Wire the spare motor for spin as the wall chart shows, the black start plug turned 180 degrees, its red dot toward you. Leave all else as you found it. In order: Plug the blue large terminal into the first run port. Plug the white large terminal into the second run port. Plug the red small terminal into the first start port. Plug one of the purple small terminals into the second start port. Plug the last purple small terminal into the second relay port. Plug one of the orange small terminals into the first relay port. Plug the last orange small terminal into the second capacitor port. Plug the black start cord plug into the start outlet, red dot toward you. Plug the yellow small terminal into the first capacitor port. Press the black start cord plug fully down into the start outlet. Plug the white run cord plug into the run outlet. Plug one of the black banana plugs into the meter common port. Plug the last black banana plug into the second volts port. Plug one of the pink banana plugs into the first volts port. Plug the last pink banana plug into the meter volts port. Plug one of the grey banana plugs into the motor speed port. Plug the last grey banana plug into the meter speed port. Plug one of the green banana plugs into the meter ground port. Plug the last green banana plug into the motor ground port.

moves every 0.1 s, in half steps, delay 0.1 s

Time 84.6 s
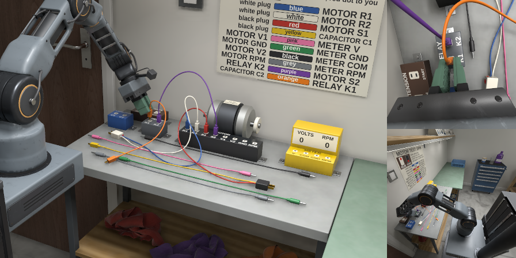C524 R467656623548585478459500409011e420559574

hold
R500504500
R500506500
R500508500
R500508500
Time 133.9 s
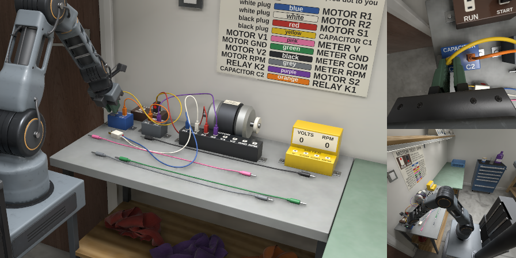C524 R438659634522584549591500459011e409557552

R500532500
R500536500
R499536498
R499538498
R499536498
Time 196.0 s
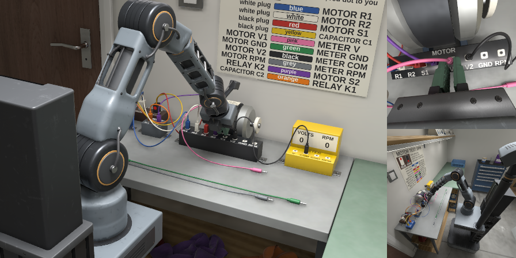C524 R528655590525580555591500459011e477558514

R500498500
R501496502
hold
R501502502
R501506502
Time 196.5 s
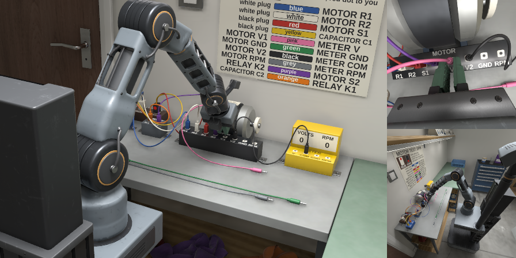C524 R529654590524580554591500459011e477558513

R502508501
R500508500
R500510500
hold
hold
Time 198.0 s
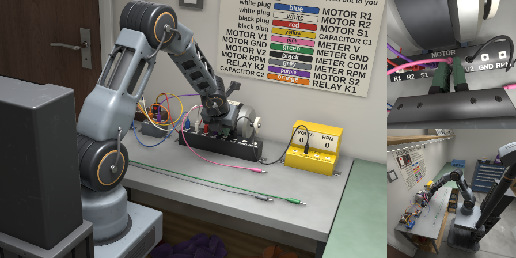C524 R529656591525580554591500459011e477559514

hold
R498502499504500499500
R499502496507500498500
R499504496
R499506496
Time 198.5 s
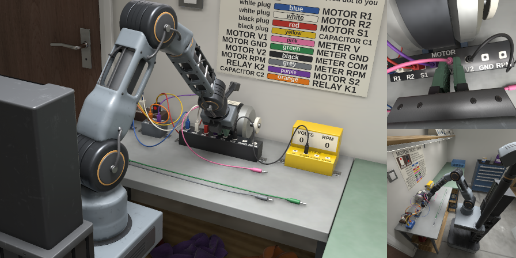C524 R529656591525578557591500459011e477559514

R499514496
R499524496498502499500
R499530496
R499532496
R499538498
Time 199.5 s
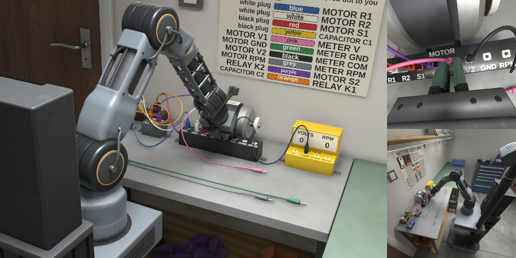C524 R529659591527576559591500458011e479560516

R499504498
R499498498
hold
hold
hold
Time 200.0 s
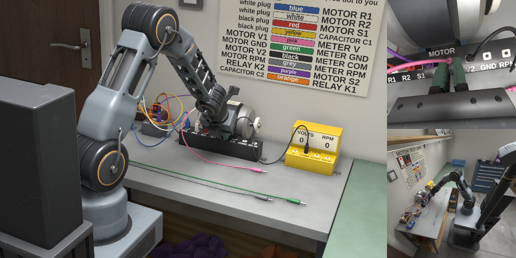C524 R529659591526578557591500458011e478560515

R501498498500500500510
R501498498500500500508
hold
hold
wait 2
R495488490
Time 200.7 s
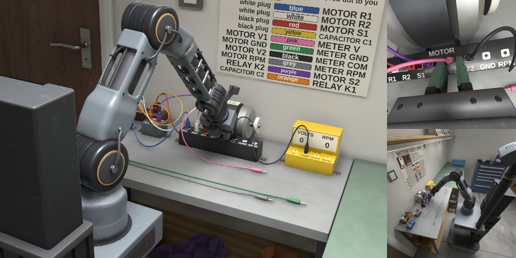C524 R529658590526578557591500458019e478560515

R486464471
R482448461499500502500
R483446464497498503500
R486450471493498504500
R486450475488500505500
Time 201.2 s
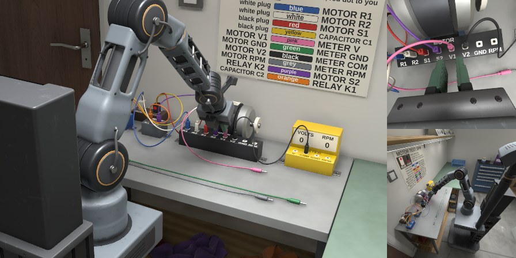C524 R525648583525579556591500459019e472554507

R492448479481494509500
R495446476467484513500
R502462471457472513500
R510492472453456511500
R515514477452446509500
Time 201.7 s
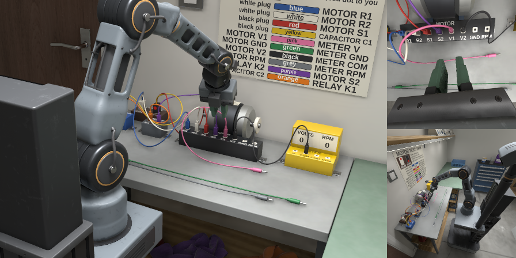C524 R524636576510593534596499474019e468551501

R516516482451442505500
R513510483450442500500
R513506483450444494500
R513502485451444488500
R512498487453442482500
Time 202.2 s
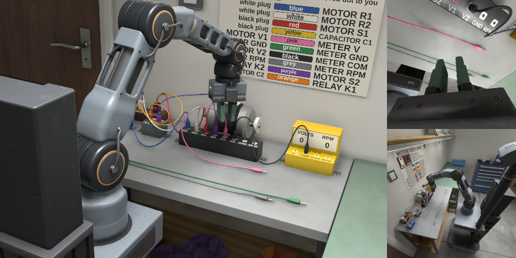C524 R528638571503600491596500527019e477558512

R512498489456444479500
R512500489458444473500
R511506491461444468500
R507516490464442465500
R507530491469442462500
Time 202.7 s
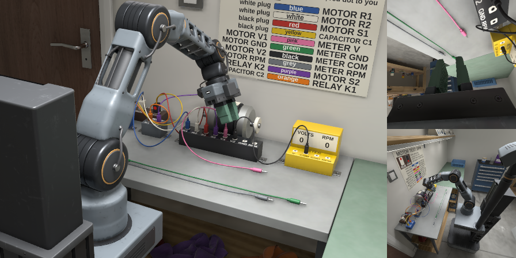C524 R531639568538585464569500572019e474561519

R505546491474444459500
R509560490479448458500
R515574490484452460500
R522574490490464470500
R526562491496480486500
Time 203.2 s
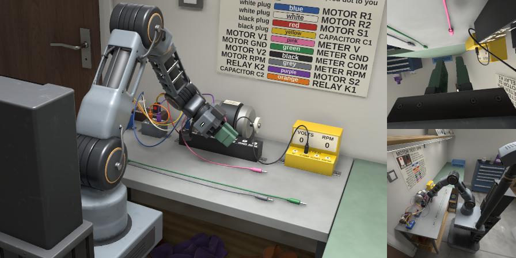C524 R534654565579556477527500596019e470562524

R523540494499492496500
R511518497
hold
hold
hold
hold
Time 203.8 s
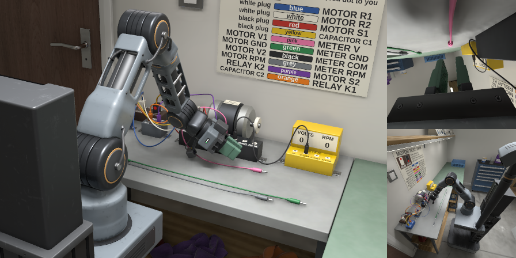C524 R537661564583553482522500598019e474567528

R524506495500508500500
R549514489500514500500
R565520485500516500500
R561520484500516500500
R543524489500512500500
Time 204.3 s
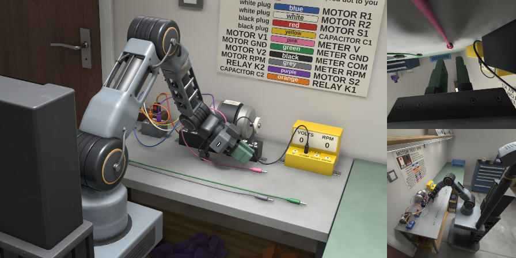C524 R548664561581553474531500595019e479571530

R520528495
R507526498
R502520499
R500510500
R498504501500500500500
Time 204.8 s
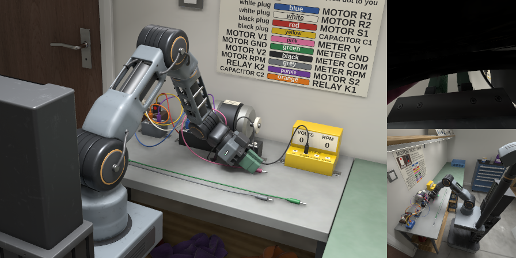C524 R552670560580553470535500594019e484576532

hold
R498504501500500500481
hold
hold
hold
R501504502
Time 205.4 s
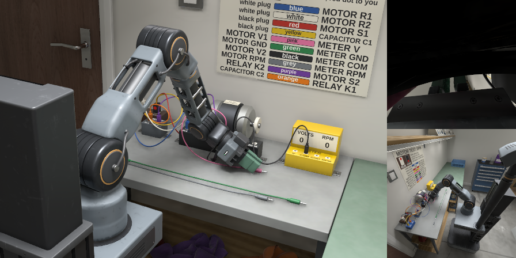C524 R552670560580552470535500594011e484577532

hold
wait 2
R495470503501502502500
R491434504502506507500
R498398499508520517500
R510386495514534529500
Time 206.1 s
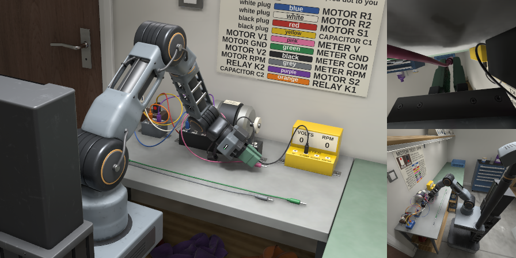C524 R551664561578554469537500593010e482572530

R524388490524546538500
R529402486530552542500
R532430484536556542500
R530458484541558539500
R527484485544558534500
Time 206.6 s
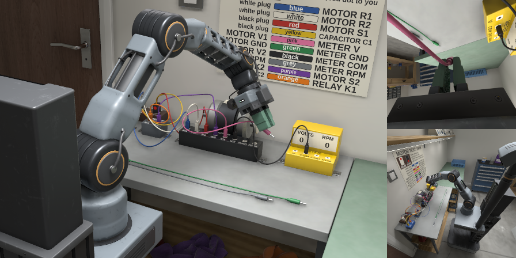C524 R557636557534586462576499565010e487566518

R527500487548556528500
R524506488552556523500
R524508490553556517500
R522510490555558512500
R521512492554558507500
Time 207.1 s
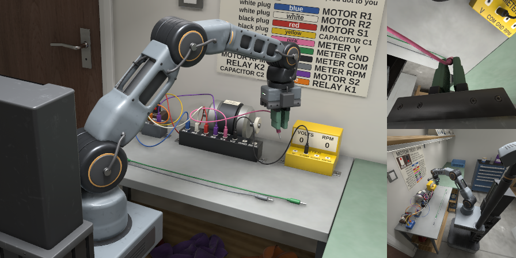C524 R563636554503600493597499523010e494567511

R523512494556556500500
R523516500556556495500
R528528512551552490500
R533544528543546487500
R536556554526528491500
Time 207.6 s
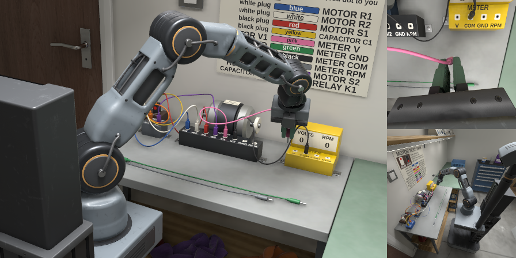C524 R570641554512591540596500471010e494562501

R537558575
R533540574501502498500
R523520557
R513512535
R506518523500498500500
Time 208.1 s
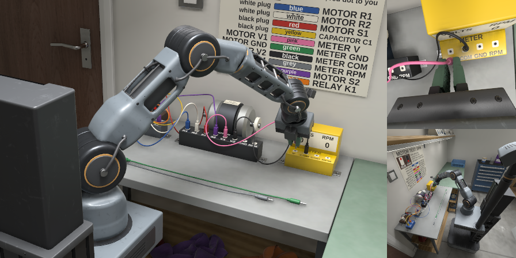C524 R579652570522585548591500458010e501572509

hold
hold
R500500500
hold
hold
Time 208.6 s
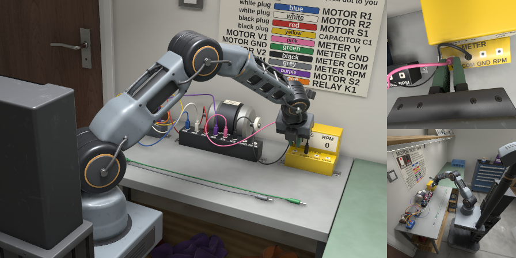C524 R580654572522585548591500458010e503575511

R498502501
R498504501
R498504501
R500504500
R500506500
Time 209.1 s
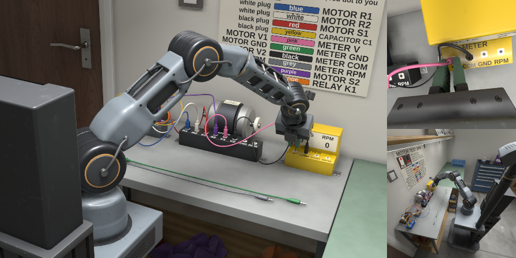C524 R580655573522585548591500458010e503575511

R500508500
R500508500
R500508500
hold
hold
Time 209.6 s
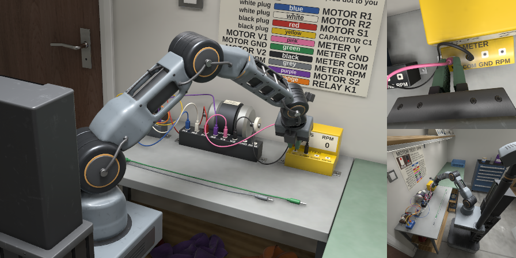C524 R579656573522585548591500458010e503575511

hold
R501500502
R499500502
R498500501
R498500499
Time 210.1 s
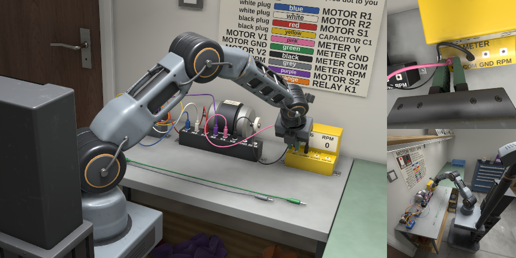C524 R579657573522585548591500458010e503576511

R499500498
R501500498
R502500499
hold
R500500500
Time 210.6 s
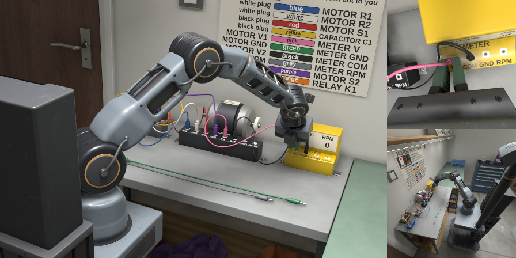C524 R579657573522585548591500459010e503576511

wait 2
R500508500
R500516500
R500522500
R500526500
R500528500
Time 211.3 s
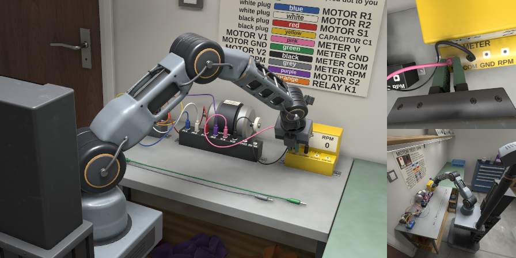C524 R580659573522584549591500459010e504576511

R500534500
R498538499
R498538499
hold
R498536499
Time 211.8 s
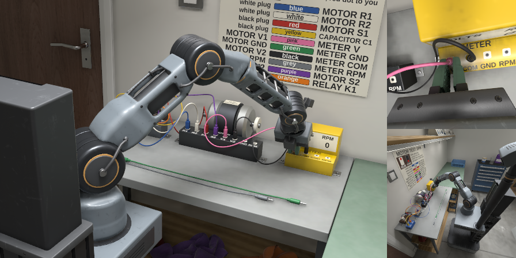C524 R580660573524583551591499458010e505577512

R498524499
R498512499
R498504499
R498498499
R498496499
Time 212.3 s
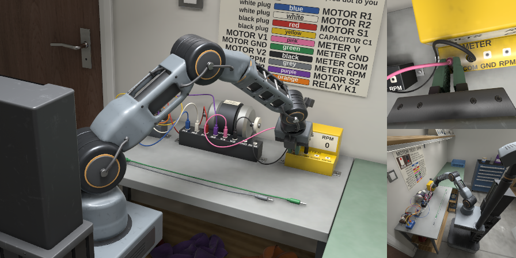C524 R580660573522585549591500458010e504577512

hold
hold
R498496499500500500510
R498496499500500500509
hold
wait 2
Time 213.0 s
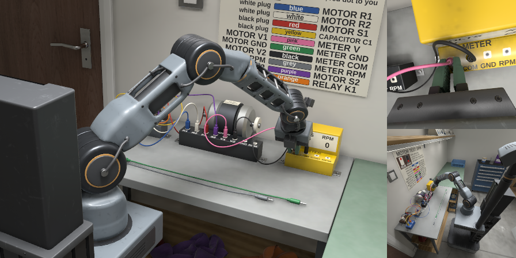C524 R580660573522585548591500458014e504577512

hold
R496486491
R487458473
R479426457493500502500
R475402449483500508500
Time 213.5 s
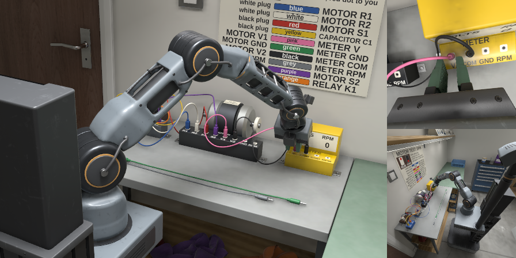C524 R578656570522585548591500458019e502573510

R459408455473508515500
R430436467462522522500
R401474484457536525500
R382500497459548528500
R368512502461554533500
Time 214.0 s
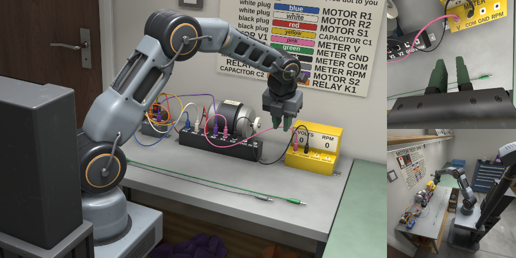C524 R563637560513597522584501446019e489561506

R363510504464558538500
R359504505467560543500
R359498507472560548500
R359498507477560552500
R360496510481560553500
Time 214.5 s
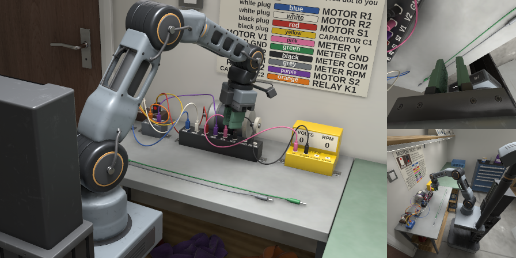C524 R527639561481598492545501411019e481558510

R362502508486560554500
R365512507495560555500
R369528506501560554500
R376546506505558554500
R386564507509552548500
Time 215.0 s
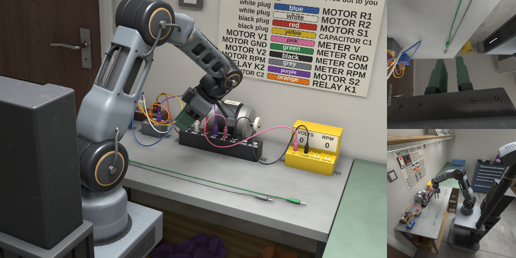C524 R491641563436577506491501400019e476555508

R396574507512544539500
R414574509509532527500
R440564512504518514500
R466544511
R484520504
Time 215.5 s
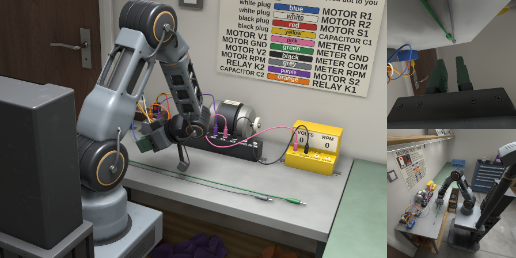C524 R466660566423553536457500409019e478560515

hold
hold
hold
R478498504500504500500
R452496509500508500500
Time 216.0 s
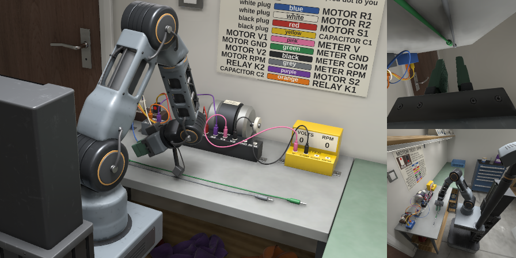C524 R464661566424553536457500410019e478560516

R428496511500510500500
R421496513499512502500
R435502510499510502500
R459506507500506500500
R480504503
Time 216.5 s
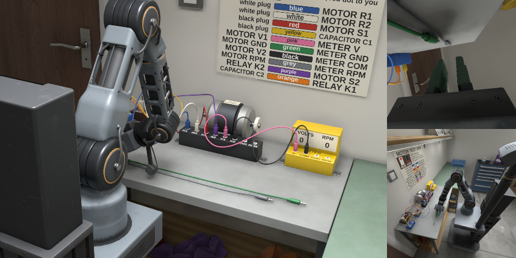C524 R447661569427553543449499414019e469557516

hold
R500500500
hold
R497502503
R481508515501496498500
R464514531499490496500
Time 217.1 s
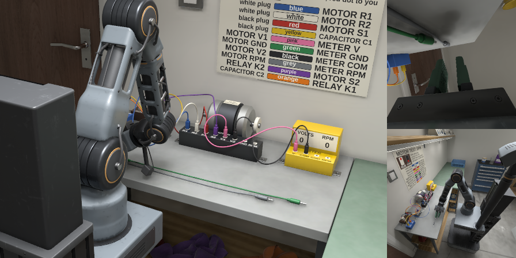C524 R445661569427553543449500414019e467557517

R455518541497486495500
R457522540497486495500
R469526527497492495500
R484530512499496498500
R494526505
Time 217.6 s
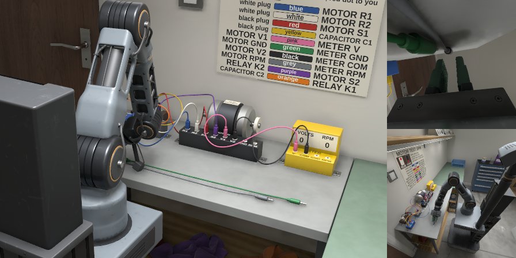C524 R435667578426557535458500409019e463562525

R499518502
R500508500
R500506500500500500481
hold
hold
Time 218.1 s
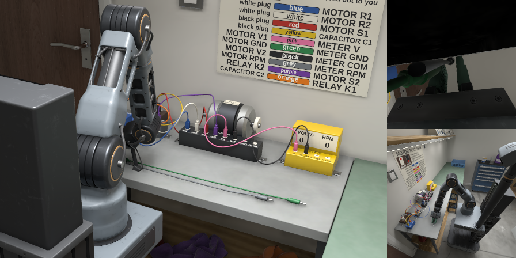C524 R435670579425557534458500409019e463564529

hold
R500506500
hold
hold
hold
R511472499499500496500
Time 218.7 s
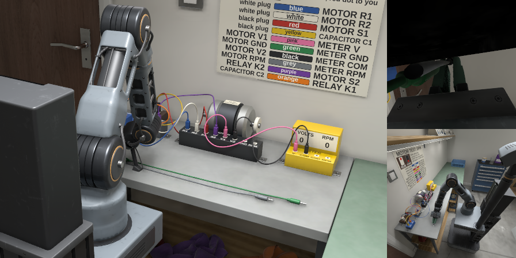C524 R435670578425557534458500409010e463564529

R526436495498496493500
R546406492496486486500
R566396496492476479500
R581396500490468470500
R592402499490462464500
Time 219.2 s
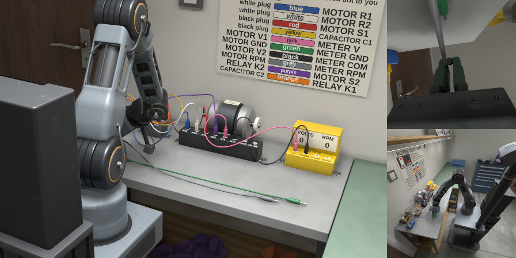C524 R446650577429567523470500405010e462553511

R602416498492456456500
R615430498495450451500
R628454497501446446500
R637478496506444441500
R641498495511442441500
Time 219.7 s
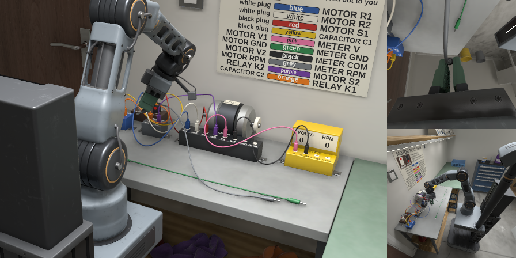C524 R472633577456590497509501400010e463552508

R645506496517442442500
R647510497524442446500
R644510498529444450500
R642514497532444453500
R638516498535446458500
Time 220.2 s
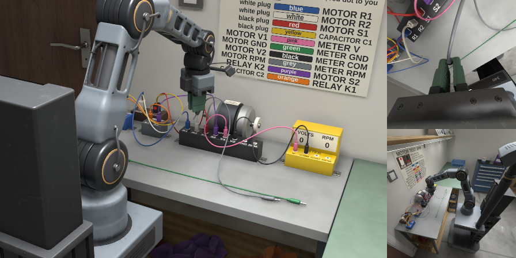C524 R510633576505600506558502418010e466552506

R623518500535454464500
R604518501531460472500
R587524502527468479500
R574530505523474486500
R559546511516480488500
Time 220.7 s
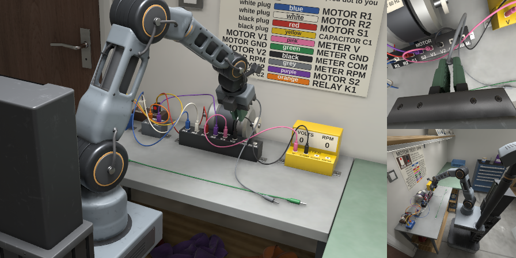C524 R540638576523588540586501448010e475554504

R546558515511486491500
R529562517507492496500
R515556515
R505534510
R501512504501500498500
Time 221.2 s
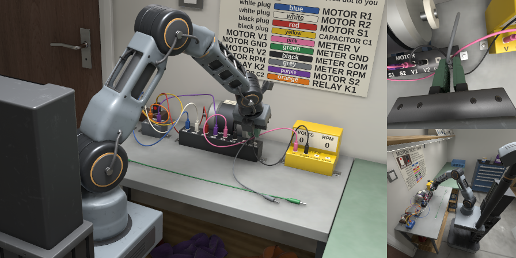C524 R551652580523583551591500458010e486561510

hold
hold
hold
hold
hold
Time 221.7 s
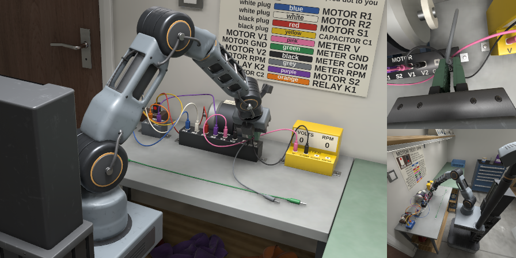C524 R551654580524582552591500458010e487562511

R500506500
R500512500
R500514500
R500510500
hold
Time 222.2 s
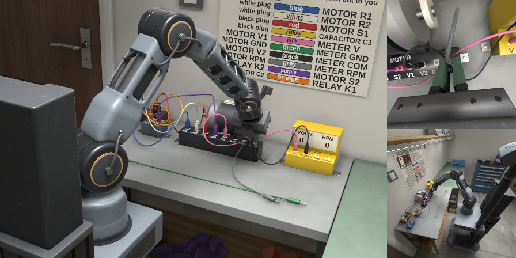C524 R551655580524582552591500458010e487562511

hold
hold
R500510500
R500518500
R500524500
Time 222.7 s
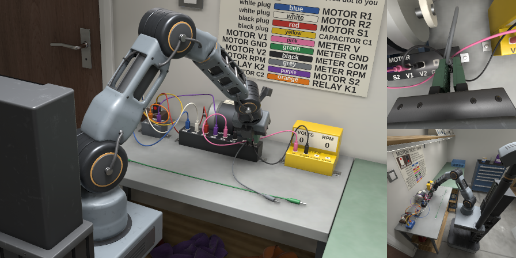C524 R551656580524582552591500458010e488563512

R500526500
R501528498
R501534498
R501540498
R501544498495500503500
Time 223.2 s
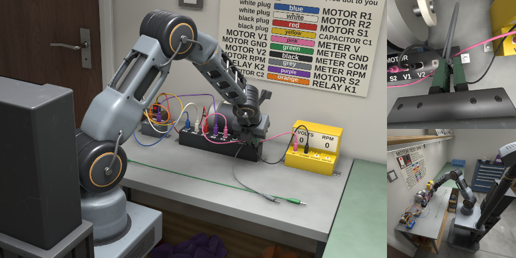C524 R551658581525581554591500459010e489564513

R501544498
R501542498
R501530498
R499516498
R501508498
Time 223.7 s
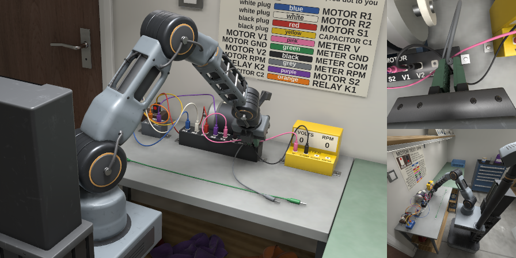C524 R551659581525580555591500459011e489564512

R501502498
R501500498
hold
hold
R501508498
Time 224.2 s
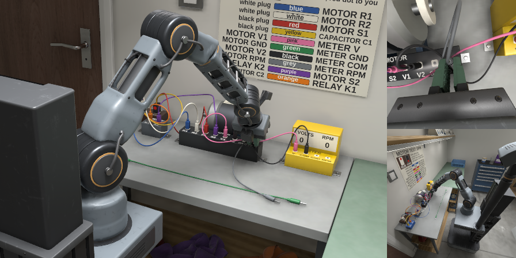C524 R551658580523582552591500459011e489564512

R501514498
R501522498
R501532498
R501540498
R501546498
